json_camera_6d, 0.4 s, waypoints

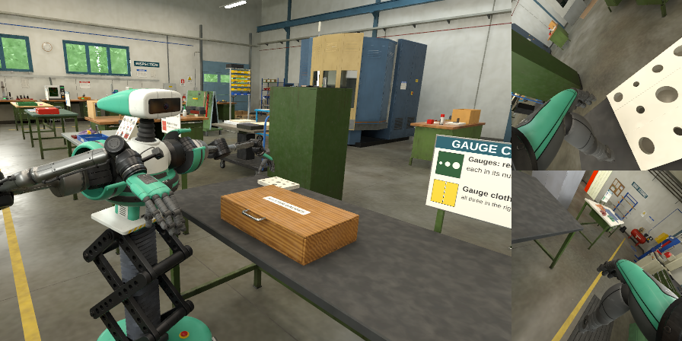R -223 134 780, 12 98 15, 82 -1 -57, 96, tips 15 -12 123, 21 106 124, 4 106 125, -13 107 121, -28 104 102. L 68 7 2055, -10 94 33, -77 14 -62, 96, tips 15 12 123, 21 -106 124, 4 -106 125, -12 -107 122, -28 -104 102. Base. Camera 573, 3 -97 -25
{"right": {"position": [-0.223, 0.134, 0.780], "rotation": [0.557, -0.191, 0.808, 0.822, -0.012, -0.569], "gripper": 0.096, "thumb": [0.015, -0.012, 0.123], "index": [0.021, 0.106, 0.124], "middle": [0.004, 0.106, 0.125], "ring": [-0.013, 0.107, 0.121], "little": [-0.028, 0.104, 0.102]}, "left": {"position": [0.068, 0.007, 2.055], "rotation": [0.634, 0.315, -0.706, -0.768, 0.142, -0.625], "gripper": 0.096, "thumb": [0.015, 0.012, 0.123], "index": [0.021, -0.106, 0.124], "middle": [0.004, -0.106, 0.125], "ring": [-0.012, -0.107, 0.122], "little": [-0.028, -0.104, 0.102]}, "base": [0.000, 0.000, 0.000]}

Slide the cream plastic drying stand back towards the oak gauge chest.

{"right": {"position": [-0.223, 0.134, 0.779], "rotation": [0.557, -0.191, 0.808, 0.822, -0.012, -0.569], "gripper": 0.096, "thumb": [0.015, -0.013, 0.123], "index": [0.021, 0.106, 0.125], "middle": [0.004, 0.105, 0.125], "ring": [-0.012, 0.107, 0.121], "little": [-0.028, 0.104, 0.102]}, "left": {"position": [0.068, 0.010, 2.056], "rotation": [0.634, 0.315, -0.706, -0.767, 0.144, -0.625], "gripper": 0.095, "thumb": [0.015, 0.012, 0.123], "index": [0.021, -0.106, 0.124], "middle": [0.004, -0.107, 0.125], "ring": [-0.012, -0.106, 0.122], "little": [-0.028, -0.104, 0.102]}, "base": [0.000, 0.000, 0.000]}
